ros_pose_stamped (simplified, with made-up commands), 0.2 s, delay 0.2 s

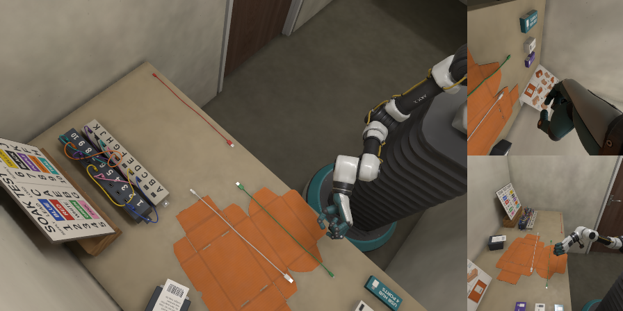R 573 -244 1011, 87 -24 -43, 27 96 0, 3, tips 17 34 106, 18 60 108, 7 44 74, -10 40 66, -21 40 59. Base. Camera 959 -459 2041, -39 -15 -91, -56 82 11
pose: {position: {x: 0.5728, y: -0.2439, z: 1.0115}, orientation: {x: 0.115, y: 0.838, z: -0.071, w: 0.529}}
gripper: {position: 0.0031}
thumb: {thumb_x: 0.0175, thumb_y: 0.0338, thumb_z: 0.1062}
index: {index_x: 0.0182, index_y: 0.0602, index_z: 0.1078}
middle: {middle_x: 0.0066, middle_y: 0.0436, middle_z: 0.0741}
ring: {ring_x: -0.0098, ring_y: 0.0399, ring_z: 0.0660}
little: {little_x: -0.0211, little_y: 0.0395, little_z: 0.0593}
base: {forward: 0.0000, left: 0.0000, turn_left: 0.000}

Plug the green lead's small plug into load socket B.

pose: {position: {x: 0.5721, y: -0.2443, z: 1.0119}, orientation: {x: 0.115, y: 0.838, z: -0.070, w: 0.529}}
gripper: {position: 0.0028}
thumb: {thumb_x: 0.0176, thumb_y: 0.0345, thumb_z: 0.1063}
index: {index_x: 0.0183, index_y: 0.0603, index_z: 0.1078}
middle: {middle_x: 0.0062, middle_y: 0.0429, middle_z: 0.0736}
ring: {ring_x: -0.0098, ring_y: 0.0398, ring_z: 0.0660}
little: {little_x: -0.0208, little_y: 0.0395, little_z: 0.0593}
base: {forward: -0.0018, left: 0.0116, turn_left: 0.000}
